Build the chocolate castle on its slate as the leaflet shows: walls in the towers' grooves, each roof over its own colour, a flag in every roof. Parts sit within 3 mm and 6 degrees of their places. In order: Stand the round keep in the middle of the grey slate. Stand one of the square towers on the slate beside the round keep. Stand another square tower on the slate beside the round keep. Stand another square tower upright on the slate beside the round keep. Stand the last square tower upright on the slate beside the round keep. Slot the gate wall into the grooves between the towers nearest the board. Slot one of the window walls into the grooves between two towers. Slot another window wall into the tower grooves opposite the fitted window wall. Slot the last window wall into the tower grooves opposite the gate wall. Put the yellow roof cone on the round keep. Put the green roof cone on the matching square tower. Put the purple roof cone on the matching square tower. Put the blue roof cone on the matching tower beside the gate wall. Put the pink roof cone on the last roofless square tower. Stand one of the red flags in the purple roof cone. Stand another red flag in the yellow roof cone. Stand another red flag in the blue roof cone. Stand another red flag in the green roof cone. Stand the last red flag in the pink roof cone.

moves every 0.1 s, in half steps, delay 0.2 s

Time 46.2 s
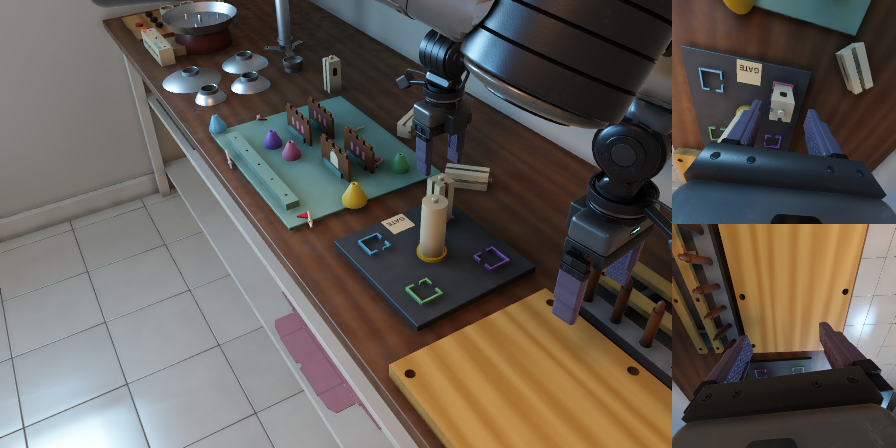C538 R570632384500600500421500439094e529528333 L535649499501600501585499553060e506548558

L457488621e426460589
L458492623500502500500
L458494623
L455496622499502503500
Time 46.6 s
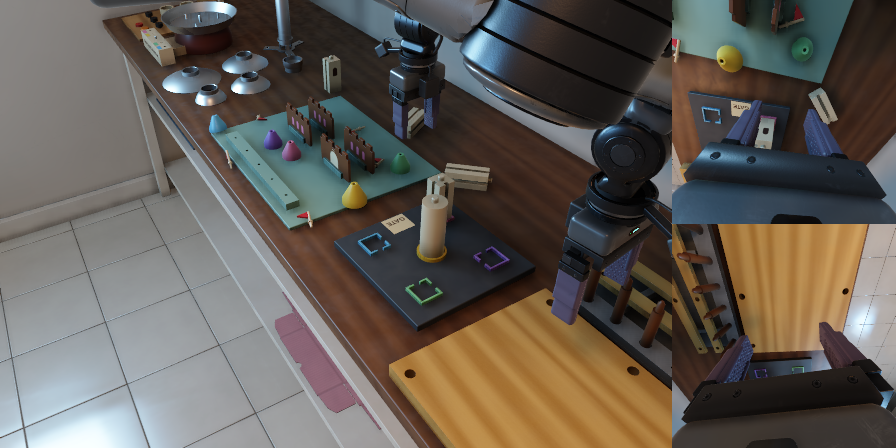C538 R570632384500600500421500439094e529529333 L526646526501600501585499552060e489540578

L458498623
L459498624500502500500
L456498624e418462535
L458498623500502500500e428464525
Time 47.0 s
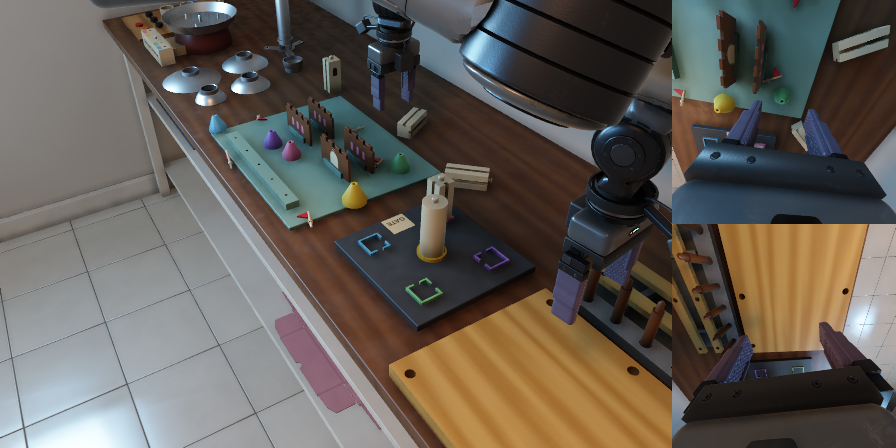C538 R570632384500600500421500439094e529529333 L518646549500600500586500551060e469533589

L460500622e435470518
L458502623500502500500e444478513
L456504624e449480509
L458504623500502500500e458484506
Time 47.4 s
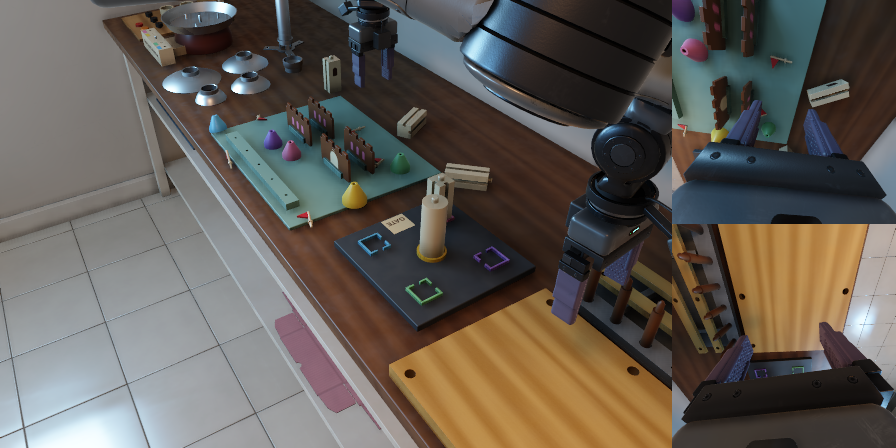C538 R570632384500600500421500439094e529528333 L509646577500600500587500550060e455526594

L458504623e473490503
L458506623502502499500
L459508620502502499500
L459510617500502500500
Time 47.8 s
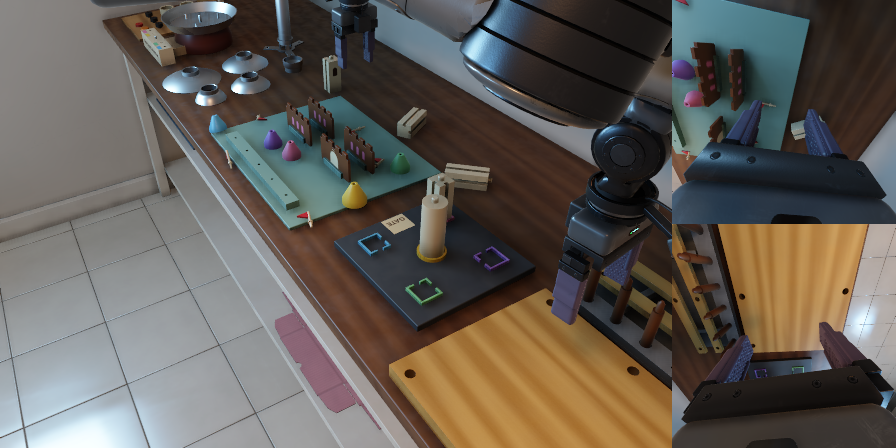C538 R570632384500600500421500439094e529528334 L499647604500600500588500548060e448523595

L464512609
L467514600
L471518583
L476520570503502501500
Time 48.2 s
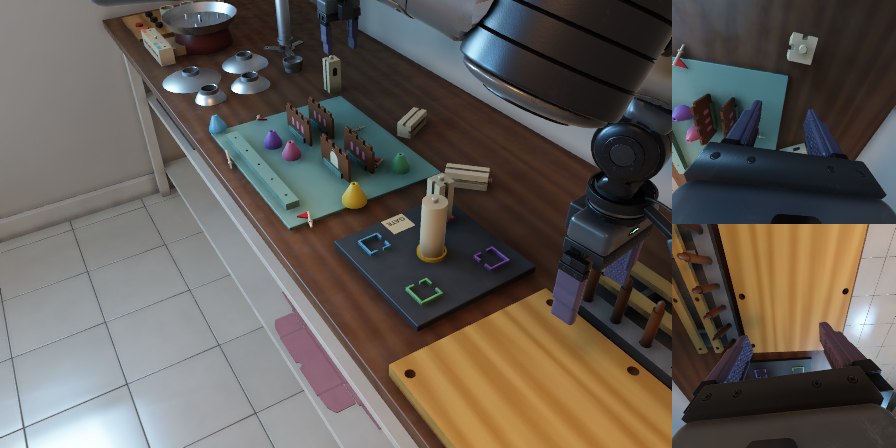C538 R570632384500600500421500439094e529528334 L490649629500600499588500547060e451527594

L483526547
L492530524
L497526509
L499516503
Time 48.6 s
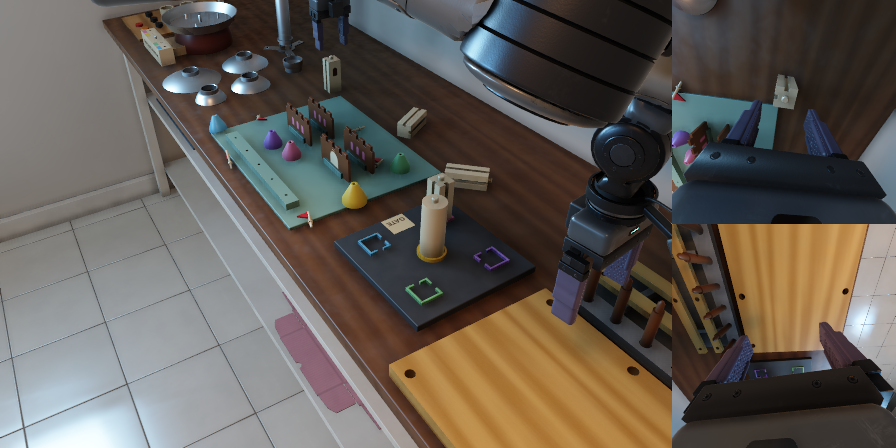C538 R570632384500600500421500439094e529528334 L486654642500600500589500546060e458535591

hold
hold
hold
hold
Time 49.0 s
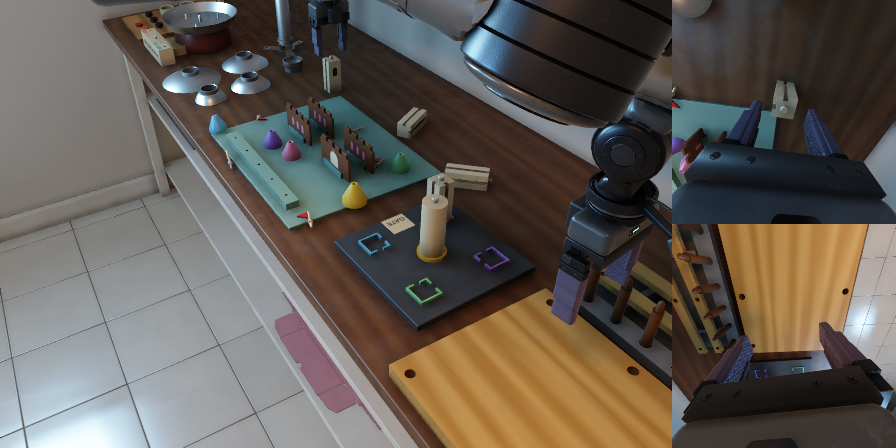C538 R570632384500600500421500439094e529528334 L485657643500600500589500546060e459537590

hold
L500510500
L500522500497500499500
L502536499
L502542499500498500500e525542479
L499532498
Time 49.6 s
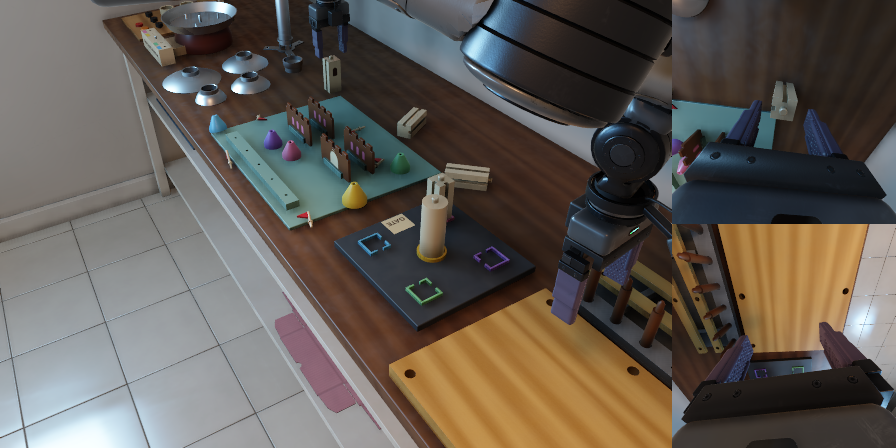C538 R570632384500600500421500439094e529528334 L486662643500600499589500546060e462543588

L500516500
hold
L500502500
hold
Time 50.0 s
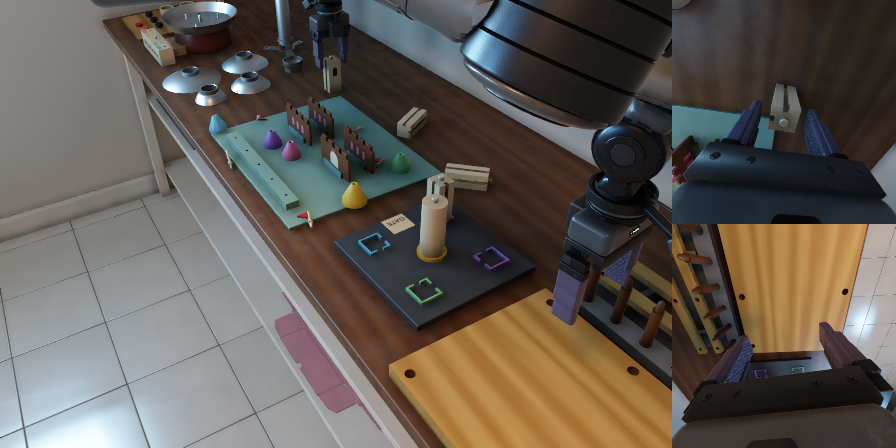C538 R570632384500600500421500439094e529528333 L486666642500600499588500547060e465547585

L498500501500500500471
hold
hold
hold
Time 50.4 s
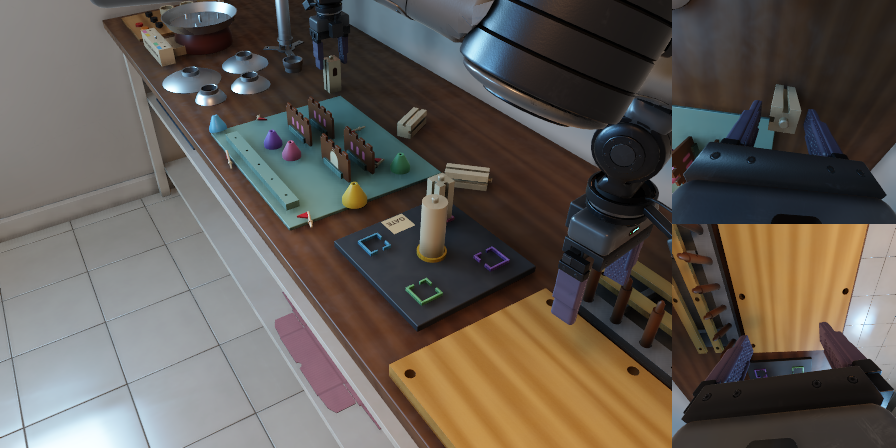C538 R570632384500600500421500439094e529528333 L486666643500600499588500547060e464547585

hold
hold
hold
hold
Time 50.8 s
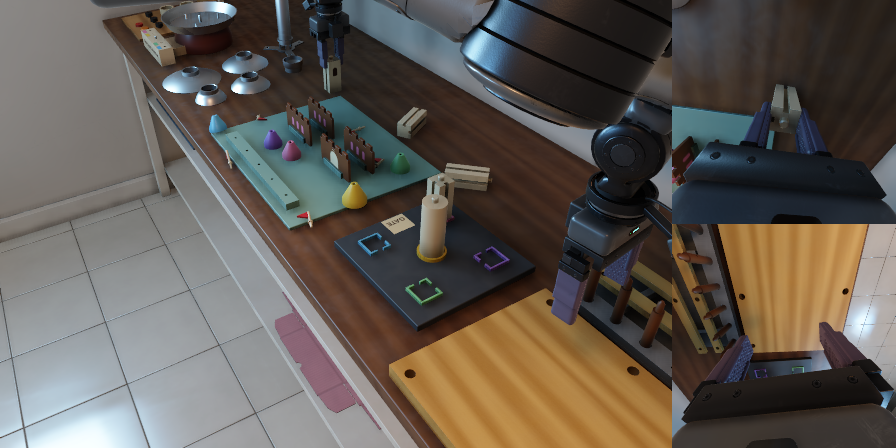C538 R570632384500600500421500439094e529528333 L486666642500600499588500547036e464547585

L500500500500500500494
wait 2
L500490500
L502478496
L510464479
L519456452
L531454423
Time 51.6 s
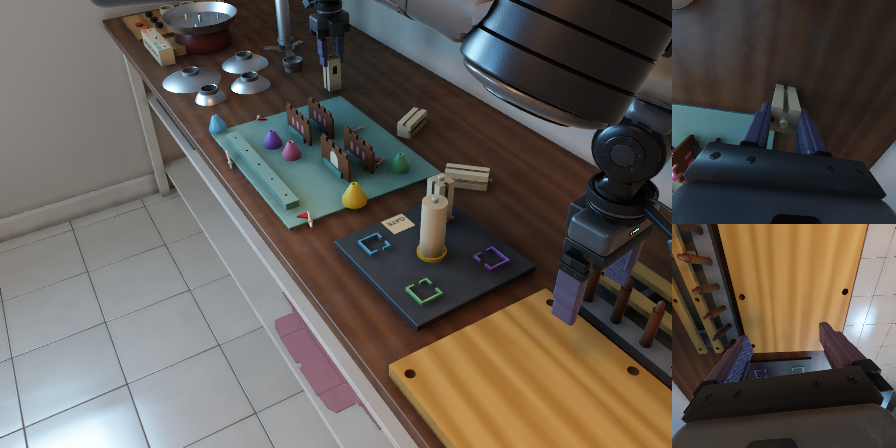C538 R570632384500600500421500439094e529528333 L486663642500600500588500547035e461540589

L538458401
L543462391
L544464388497498499500
L544466388
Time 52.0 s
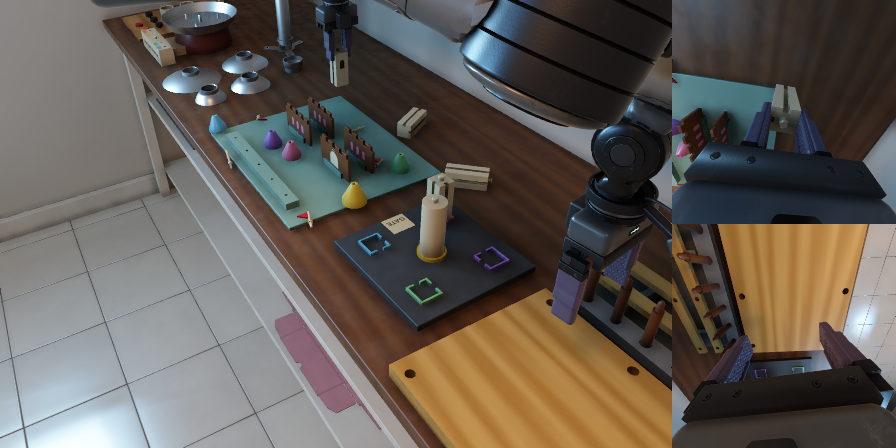C538 R570632384500600500421500439094e529528333 L494653621500600500588500547035e451527594

L546470387
L546472387
L545472385500498500500
L543474386e534500497
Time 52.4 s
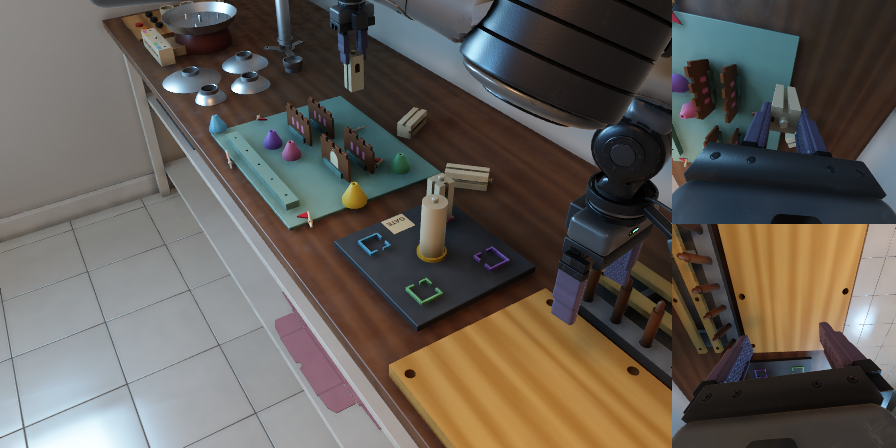C538 R570632384500600500421500439094e529528333 L504646596501600499588500548035e450525594

L546474387
L547474388
L543478386498498501500
L545480385
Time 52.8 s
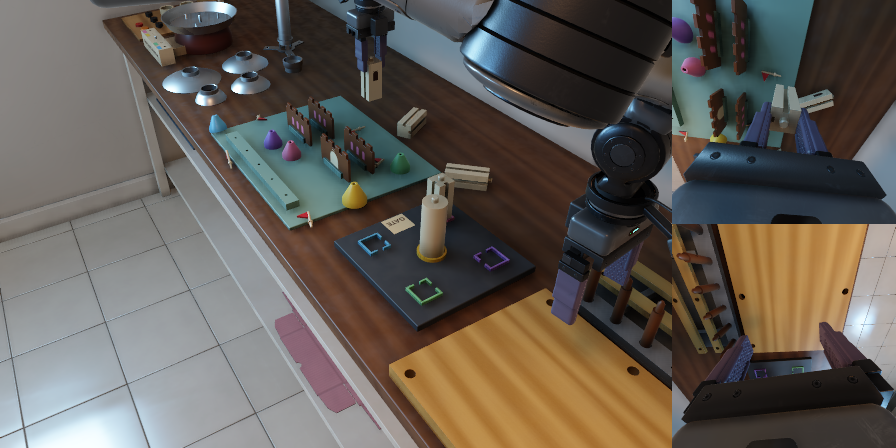C538 R570632384500600500421500439094e529528333 L513640574501600500587499549035e459526593

L546480387
L546480387e582520468
L545482385500498500500e589516461
L545484385
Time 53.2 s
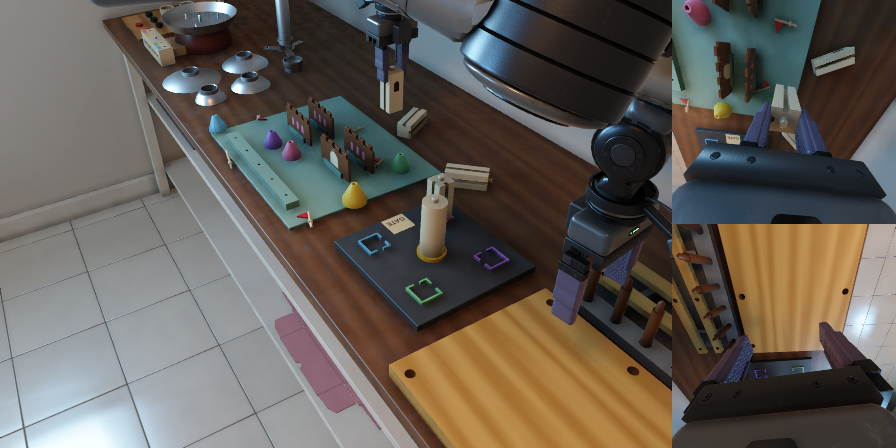C538 R570632384500600500421500439094e529528334 L523636549500600500587500550035e475531588

L543486386
L545486385
L546488384500498500500
L545492385e591498417
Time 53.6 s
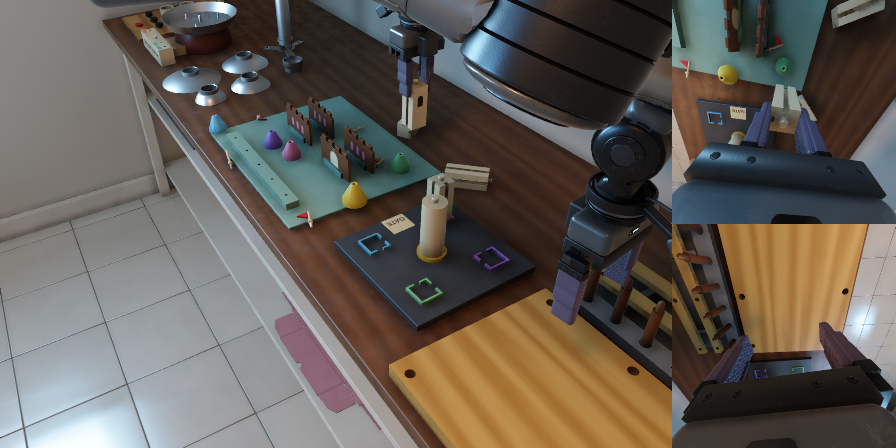C538 R570632384500600500421500439094e529529333 L534632520501600500586500550035e494535576

L545494385e589488409
L547496386500498500500e582484399
L545502385e572488394
L545506385e556502392
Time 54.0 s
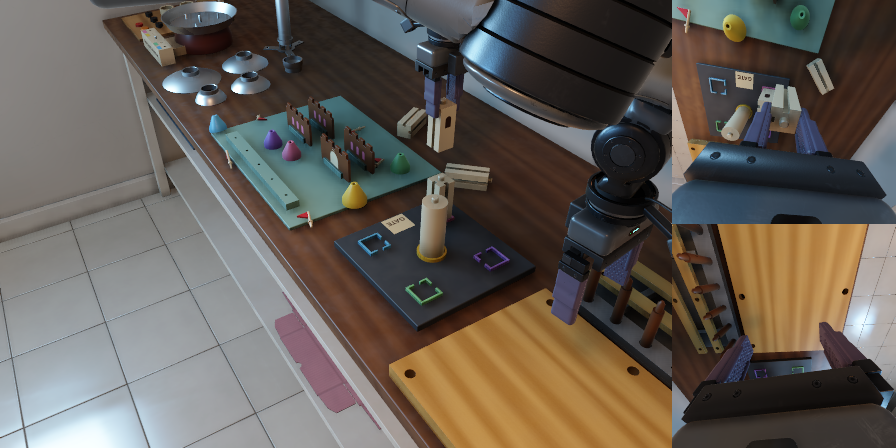C538 R570632384500600500421500439094e529528334 L543631498500600500586500551035e514534555

L542512389e542514392
L539522396e530518392
L538530404499498498500e519522394
L530542421e508526406
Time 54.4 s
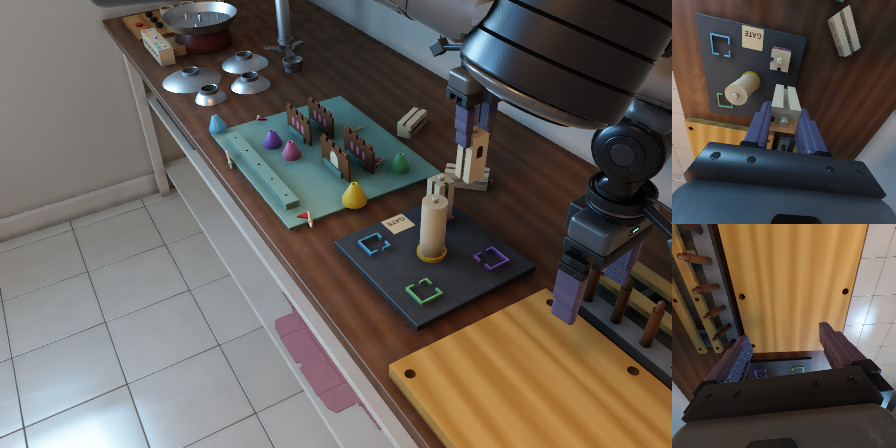C538 R570632384500600500421500439094e529528334 L554634470500600500585500552035e524536531

L522550443
L516554466
L508552483
L502550496
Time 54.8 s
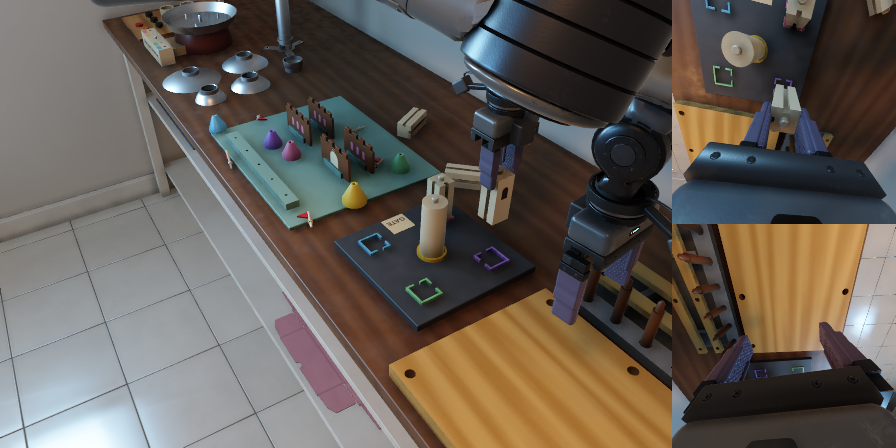C538 R570632384500600500421500439094e529528334 L559643457500600500585500553035e524542513

L500546500
L499540503
L500532500
L502522499
